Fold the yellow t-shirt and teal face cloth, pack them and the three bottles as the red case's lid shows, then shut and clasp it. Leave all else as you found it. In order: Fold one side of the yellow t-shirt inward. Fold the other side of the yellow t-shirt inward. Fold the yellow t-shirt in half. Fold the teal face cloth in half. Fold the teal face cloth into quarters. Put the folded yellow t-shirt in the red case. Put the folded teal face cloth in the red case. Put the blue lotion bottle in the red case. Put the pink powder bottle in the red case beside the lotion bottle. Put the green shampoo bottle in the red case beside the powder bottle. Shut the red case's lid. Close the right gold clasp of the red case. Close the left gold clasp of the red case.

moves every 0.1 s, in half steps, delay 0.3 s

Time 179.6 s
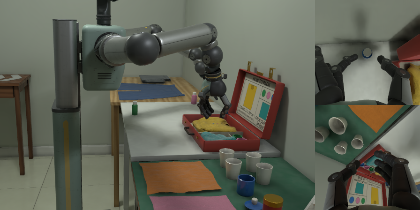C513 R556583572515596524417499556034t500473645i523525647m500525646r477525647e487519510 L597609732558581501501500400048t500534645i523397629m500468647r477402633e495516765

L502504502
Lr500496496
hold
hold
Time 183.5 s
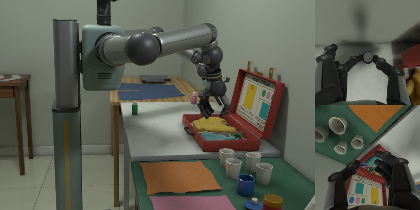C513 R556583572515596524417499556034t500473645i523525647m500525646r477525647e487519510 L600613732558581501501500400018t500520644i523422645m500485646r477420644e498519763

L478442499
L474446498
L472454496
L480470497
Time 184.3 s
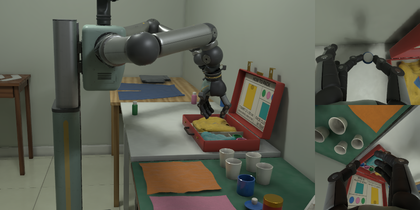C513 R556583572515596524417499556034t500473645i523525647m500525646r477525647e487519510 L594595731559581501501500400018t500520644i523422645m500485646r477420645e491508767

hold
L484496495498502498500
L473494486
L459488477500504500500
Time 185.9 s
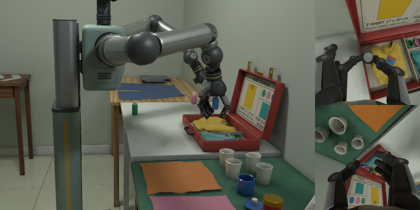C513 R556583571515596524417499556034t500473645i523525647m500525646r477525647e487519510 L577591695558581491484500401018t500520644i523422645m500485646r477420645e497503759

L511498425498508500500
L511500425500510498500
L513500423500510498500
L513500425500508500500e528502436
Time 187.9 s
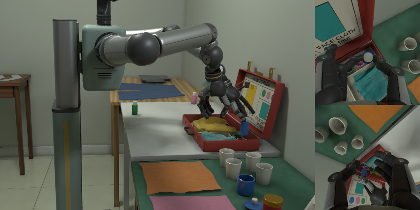C513 R556583571515596524417499556034t500473645i523525647m500525646r477525647e487519510 L596600614552581474455500411018t500520644i523422645m500485646r477420645e518515694

hold
hold
hold
hold
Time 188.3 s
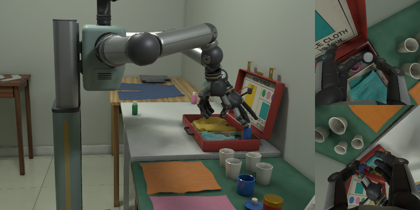C513 R556583572515596524417499556034t500473645i523525647m500525646r477525647e487519510 L597604610552581473454500411018t500520644i523422645m500485646r477420645e517520687

L498502502
L498506504
L498510504
L500508504
L498504502
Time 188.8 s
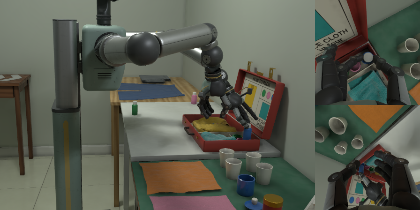C513 R556583572515596524417499556034t500473645i523525647m500525646r477525647e487519510 L597605610552581473454500411018t500520644i523422645m500485646r477420645e517521687

hold
hold
hold
hold
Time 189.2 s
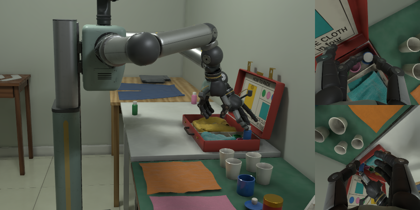C513 R556583572515596524417499556034t500473645i523525647m500525646r477525647e487519510 L598607611552581473454500411018t500520644i523422645m500485646r477420645e517522687

L498496504
hold
L498496504
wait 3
L498498502
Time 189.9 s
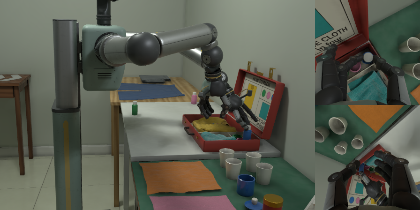C513 R556583572515596524417499556034t500473645i523525647m500525646r477525647e487519510 L598607611552581473454500411018t500520644i523422645m500485646r477420645e517521687

L498500502
L496504502
L496506502
L498506502
L498506502
L496508502
L496508502
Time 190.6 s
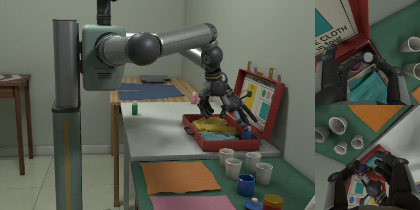C513 R556583572515596524417499556034t500473645i523525647m500525646r477525647e487519510 L598608611552581473454500411018t500520644i523422645m500485646r477420645e517522687

L498506502
L498506502
L496508502
L496506502
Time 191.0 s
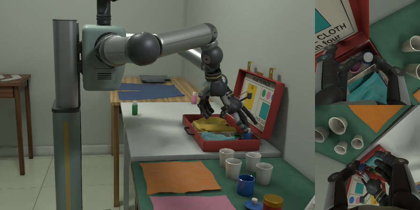C513 R556583572515596524417499556034t500473645i523525647m500525646r477525647e487519510 L598610611552581473454500411018t500520644i523422645m500485646r477420645e517524687

L498506502
L498506502
L498496502
hold
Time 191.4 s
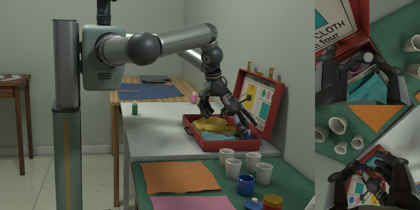C513 R556583572515596524417499556034t500473645i523525647m500525646r477525647e487519510 L598612611552581473454500411018t500520644i523422645m500485646r477420645e517525687

L498498502
hold
hold
hold
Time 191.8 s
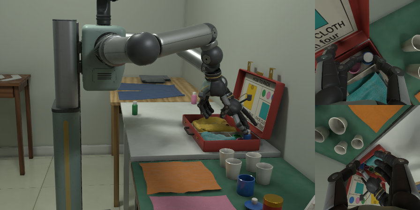C513 R556583572515596524417499556034t500473645i523525647m500525646r477525647e487519510 L598612611552581473454500411018t500520644i523422645m500485646r477420645e517525686

Lt500493498m500511496r500501500
Lt500499500m500502500r500501500
Lt500501500m500499500r500499500
Lr500499500
Lt500501500m500499500
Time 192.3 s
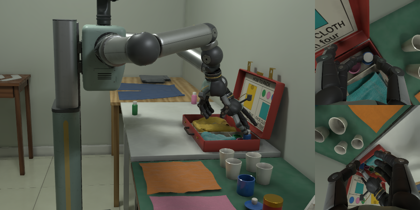C513 R556583572515596524417499556034t500473645i523525647m500525646r477525647e487519510 L598612611552581473454500411018t500520644i523422645m500484646r477421645e517525687

hold
Lt500504500m500496500
Lt500509500i500489494m500489500r500490494
Lt500512500i500483490m500488500r500487492
Lt500508500i500482489r500486492
Lt500504500i500487491r500487491
Lt500500501i500491492r500489492
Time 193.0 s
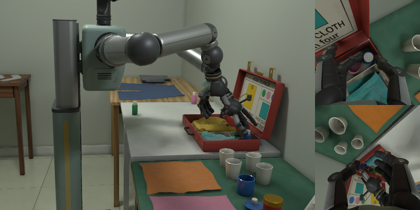C513 R556583572515596524417499556034t500473645i523525647m500525646r477525647e487519510 L598612611552581473454500411028t500525645i523420645m500479647r477419644e517525687

Lt500499500i500494495
Li500495496r500496496
Lr500498498
Lr500497497
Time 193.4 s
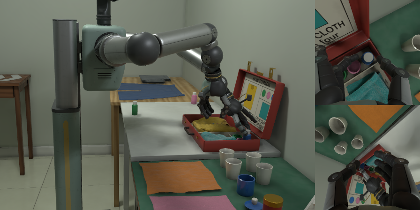C513 R556583572515596524417499556034t500473645i523525647m500525646r477525647e487519510 L598612611552581473454500411044t500532645i523402633m500470647r477402633e517525687

hold
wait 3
L494480504r500496496
L488462507
L481446519
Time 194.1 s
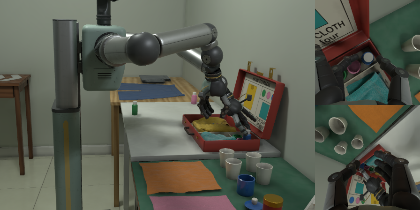C513 R556583572515596524417499556034t500473645i523525647m500525646r477525647e487519510 L598612611552581473454500411043t500531645i523397629m500470647r477400632e517525687

L472440534500496500500
L466442560500492500500
L463456578500490502500
L466472590500488502500
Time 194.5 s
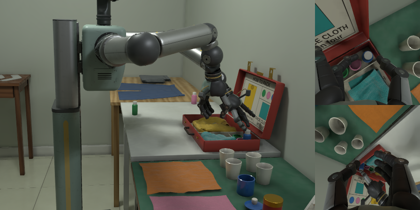C513 R556583571515596524417499556034t500473645i523525647m500525646r477525647e487519510 L596605612552581473454500411043t500531645i523397629m500470647r477400631e518519690

L468482596500488500500
L470488600500486500500
L472490598500486500500
L474492599500486500500
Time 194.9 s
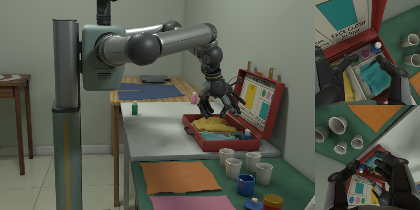C513 R556583572515596524417499556034t500473645i523525647m500525646r477525647e487519510 L589595628554581477461500408043t500531645i523397629m500470647r477400631e517509707

L476492599500488502500
L476494601500488502500
L478496603500486500500
L478496603500486500500
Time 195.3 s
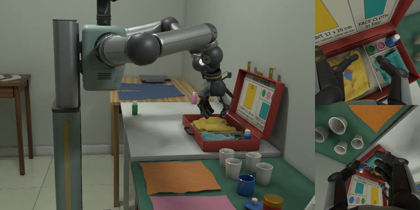C513 R556583572515596524417499556034t500473645i523525647m500525646r477525647e487519510 L582593652557581483472500404043t500531645i523397629m500470647r477400631e513505730

L478496599500488500500
L478498601502488500500
L480498601502486500500e460496562
L482498603500486500500e454496563
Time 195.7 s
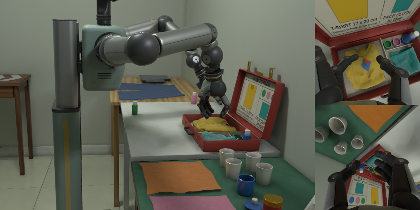C513 R556583572515596524417499556034t500473645i523525647m500525646r477525647e487519510 L578592671558581488480500402043t500531645i523397629m500470647r477400631e507503743

L482500601500488500500
L482500601500488500500
L482500601500486500500
L482500601500486500500
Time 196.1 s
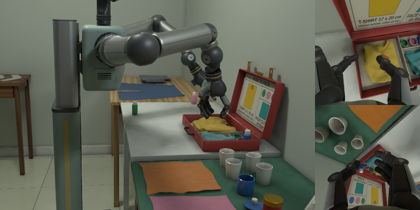C513 R556583572515596524417499556034t500473645i523525647m500525646r477525647e487519510 L573592693559581494490500401043t500531645i523397629m500470647r477400631e498503758

L482500601500488500500
L482500601500488500500e441508546
L482502601500486500500
L484502601500486500500
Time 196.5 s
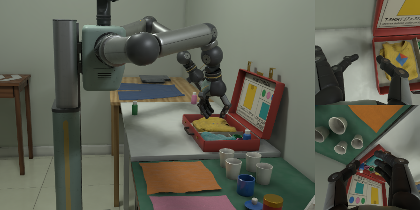C513 R556583572515596524417499556034t500473645i523525647m500525646r477525647e487519510 L569592716559581500500500400043t500531645i523397629m500470647r477400631e485505771

L484502601500488500500
L484502601500488500500
L482502603502486500500
L484502601502486500500
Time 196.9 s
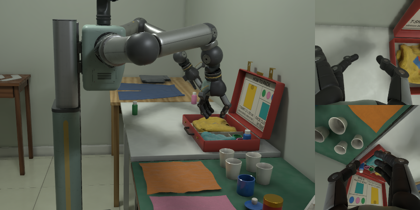C513 R556583572515596524417499556034t500473645i523525647m500525646r477525647e487519510 L565593737559581505509499400043t500531645i523397629m500470647r477400631e471508781

L484502599500488500500
L484504601500488500500
L484506601500486500500
L486510599500486500500
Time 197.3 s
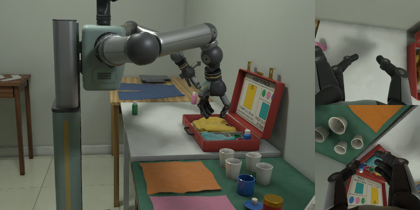C513 R556583572515596524417499556034t500473645i523525647m500525646r477525647e487519510 L562594760558581511519500402043t500531645i523397629m500470647r477400631e458513788

L490514600500486500500
L496520598500484500500
L500524594502486500500
L500528590502486500500
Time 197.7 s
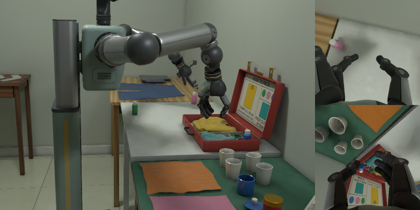C513 R556583572515596524417499556034t500473645i523525647m500525646r477525647e487519510 L559596782556581516528500404043t500531645i523397629m500470647r477400631e448518791

L501526576500488498500
L500518558500492498500
L499512542500494500500
L501504522
